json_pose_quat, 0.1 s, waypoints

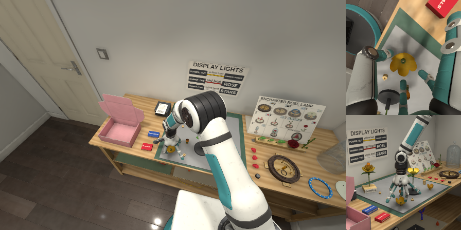R 480 333 66, 0 -1 -100, 95 -32 0, 79, tips 0 -47 146, 113 -36 129, 28 38 146, -28 38 146, -113 -37 129. Base. Camera 19 208 936, 64 16 -75, 24 -97 0
{"arm": {"position": [0.480, 0.333, 0.066], "rotation": [0.003, 0.814, 0.581, -0.001], "gripper": 0.079, "thumb": [0.000, -0.047, 0.146], "index": [0.113, -0.036, 0.129], "middle": [0.028, 0.038, 0.146], "ring": [-0.028, 0.038, 0.146], "little": [-0.113, -0.037, 0.129]}, "base": [0.000, 0.000, 0.000]}

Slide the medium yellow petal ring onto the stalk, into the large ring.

{"arm": {"position": [0.480, 0.333, 0.057], "rotation": [0.003, 0.814, 0.581, 0.000], "gripper": 0.069, "thumb": [0.000, -0.043, 0.146], "index": [0.112, -0.036, 0.129], "middle": [0.024, 0.033, 0.146], "ring": [-0.025, 0.036, 0.146]}}
